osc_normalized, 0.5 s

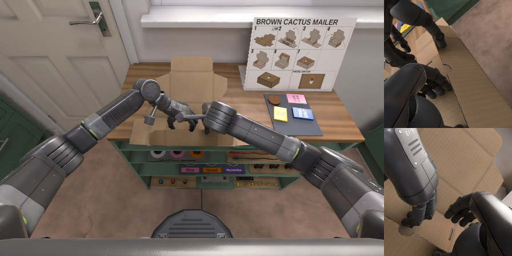R 460 -55 848, 5 0 -100, 100 0 5, 56, tips 15 13 125, 21 84 126, 4 84 125, -12 85 122, -27 83 111. L 470 40 807, 1 0 -100, 1 100 0, 57, tips 15 -11 124, 21 -82 125, 4 -83 125, -13 -85 122, -28 -87 109. Base. Head 0 55. Camera 72 0 1400, 56 0 -83, 0 -100 0

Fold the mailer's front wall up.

[-0.288, -0.223, 0.025, -0.003, -0.495, -0.003, -0.14, 0.000, -0.029, 0.007, 0.000, 0.000, 0.000, 0.000, 0.000, 0.000, 0.000, 0.000, 0.000, 0.000, 0.000, 0.000, 0.000, 0.000, 0.000, 0.000, 0.000, 0.000, -0.20, 0.000, 0.000, 0.000, 0.000, 0.000, 0.000, 0.000, 0.000, 0.000, 0.000, 0.000, 0.000, 0.000, 0.000, 0.000, 0.000, 0.000, 0.000, 0.000, 0.000]
